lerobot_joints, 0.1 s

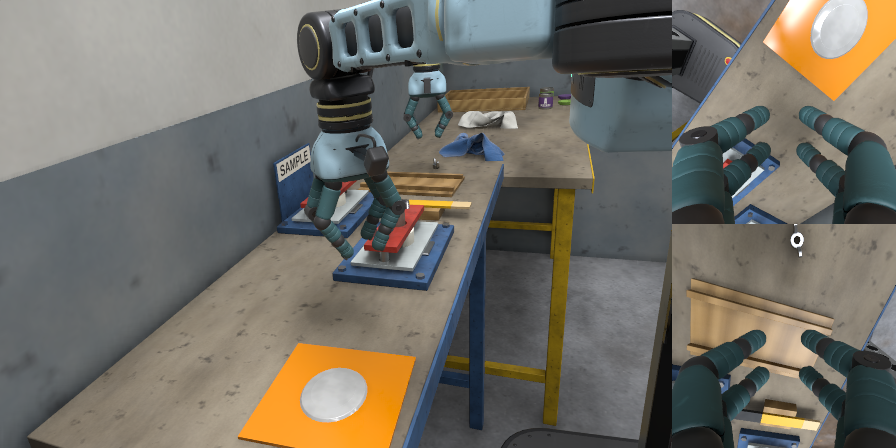R joints 98 84 -98 122 -89 89 30, 385 -338 121, 0 1 -100, -99 -14 0, 28, tips 19 -22 131, 19 22 131, -19 22 131, -19 -21 131. L joints 123 75 -123 123 -83 85 80, 393 301 135, 0 -1 -100, 82 58 -1, 23, tips 19 20 131, 19 -20 131, -19 -20 131, -19 20 131. Torso joints 692. Base. Camera 235 839 378, 30 -88 -37, -95 -28 -10
{"right_j1.pos": 98.0, "right_j2.pos": 83.8, "right_j3.pos": -97.9, "right_j4.pos": 122.1, "right_j5.pos": -88.9, "right_j6.pos": 89.4, "right_j7.pos": 30.4, "right_grip.pos": 25, "right_thumb_x.pos": 18.8, "right_thumb_y.pos": -22.4, "right_thumb_z.pos": 131.3, "right_index_x.pos": 18.6, "right_index_y.pos": 22.1, "right_index_z.pos": 131.2, "right_middle_x.pos": -18.6, "right_middle_y.pos": 21.7, "right_middle_z.pos": 130.9, "right_ring_x.pos": -18.6, "right_ring_y.pos": -21.5, "right_ring_z.pos": 130.7, "left_j1.pos": 123.0, "left_j2.pos": 75.3, "left_j3.pos": -122.6, "left_j4.pos": 122.5, "left_j5.pos": -83.2, "left_j6.pos": 85.2, "left_j7.pos": 80.0, "left_grip.pos": 21, "left_thumb_x.pos": 18.8, "left_thumb_y.pos": 20.0, "left_thumb_z.pos": 130.9, "left_index_x.pos": 18.6, "left_index_y.pos": -19.7, "left_index_z.pos": 130.8, "left_middle_x.pos": -18.6, "left_middle_y.pos": -19.9, "left_middle_z.pos": 131.1, "left_ring_x.pos": -18.6, "left_ring_y.pos": 19.6, "left_ring_z.pos": 131.0, "t1.pos": 691.7, "forward.pos": 0.0, "left.pos": 0.0, "turn_left.pos": 0.0}

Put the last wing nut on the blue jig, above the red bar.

{"right_j1.pos": 95.8, "right_j2.pos": 90.5, "right_j3.pos": -98.0, "right_j4.pos": 116.3, "right_j5.pos": -91.1, "right_j6.pos": 88.1, "right_j7.pos": 10.5, "right_grip.pos": 25, "right_thumb_x.pos": 18.8, "right_thumb_y.pos": -22.5, "right_thumb_z.pos": 131.3, "right_index_x.pos": 18.6, "right_index_y.pos": 21.3, "right_index_z.pos": 131.1, "right_middle_x.pos": -18.6, "right_middle_y.pos": 20.9, "right_middle_z.pos": 130.8, "right_ring_x.pos": -18.6, "right_ring_y.pos": -20.7, "right_ring_z.pos": 130.6, "left_j1.pos": 123.0, "left_j2.pos": 75.2, "left_j3.pos": -122.6, "left_j4.pos": 122.5, "left_j5.pos": -83.2, "left_j6.pos": 85.2, "left_j7.pos": 80.0, "left_grip.pos": 21, "left_thumb_x.pos": 18.8, "left_thumb_y.pos": 19.7, "left_thumb_z.pos": 131.4, "left_index_x.pos": 18.6, "left_index_y.pos": -20.0, "left_index_z.pos": 130.9, "left_middle_x.pos": -18.6, "left_middle_y.pos": -20.3, "left_middle_z.pos": 131.2, "left_ring_x.pos": -18.6, "left_ring_y.pos": 19.7, "left_ring_z.pos": 130.9, "t1.pos": 691.7, "forward.pos": 0.0, "left.pos": 0.0, "turn_left.pos": 0.0}
